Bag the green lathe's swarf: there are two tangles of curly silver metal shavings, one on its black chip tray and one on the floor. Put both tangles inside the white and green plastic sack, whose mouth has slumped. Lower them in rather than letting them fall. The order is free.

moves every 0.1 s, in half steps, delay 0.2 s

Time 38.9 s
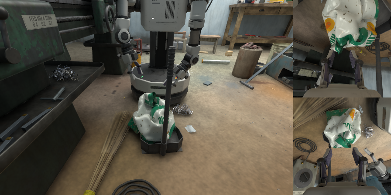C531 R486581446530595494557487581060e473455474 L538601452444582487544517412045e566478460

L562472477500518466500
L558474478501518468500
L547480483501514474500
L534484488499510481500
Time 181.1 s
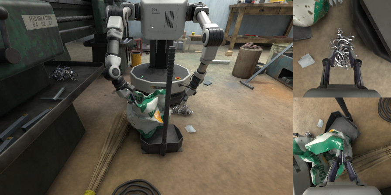C531 R485614415550586497440533427001e462508469 L573655491463593504518503598040e591531461

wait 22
L500504500
L500508500
L500512500
L500512500
L500512500
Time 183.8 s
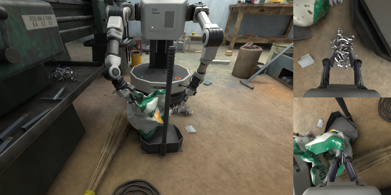C531 R485614415550586497440533427001e462508469 L573656491463593505518503598040e591532461

L500510500
L500512500
L500512500
L501512502
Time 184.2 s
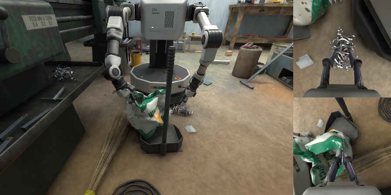C531 R485614415550586497440532427001e462508469 L573659490463593504518503598040e591535462

L501510502
L500512500
L500512500
L500512500
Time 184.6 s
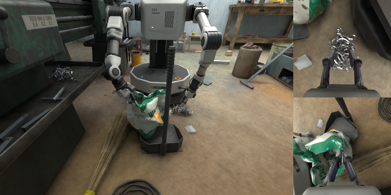C531 R485614415550586497440532427001e462508469 L573661491463593505518503598040e591537463

L500510500
L500498500
hold
hold
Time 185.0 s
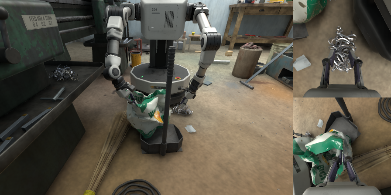C531 R485614415550586497440532427001e462508469 L573663491463593505518502598040e591538463

hold
hold
hold
hold
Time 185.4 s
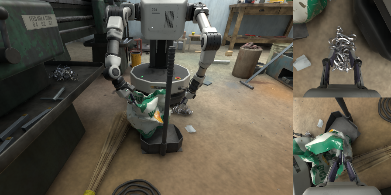C531 R485614415550586497440533427001e462508469 L573662491463593505518503598040e591538463

hold
L502498499500502500500
L508500497500508500500
L515500494500512500500
L521500492500516500500
L524500491500518500500
L524500491500520500500
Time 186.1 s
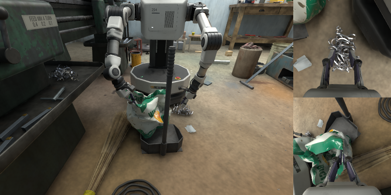C531 R485614415550586497440533427001e462508469 L575662490463593507523502597040e593537463

L524500491499520498500
L524500491497520499500
L525500493498520501500
L525500493500520500500
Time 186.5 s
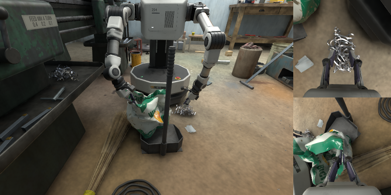C531 R485614415550586497440533427001e462508469 L579662488464593511536502593040e597536463

L523500492500518500500
L523500492499520498500
L523500492499520498500
L524500491500520500500
